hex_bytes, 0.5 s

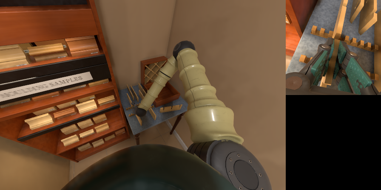R -83 783 556, -30 72 63, 90 0 43, 10. Base. Head -25 46. Camera 1689, 0 72 69, 100 0 0

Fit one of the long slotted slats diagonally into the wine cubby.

B01A3A5636E87EE92FFF0800800800800800
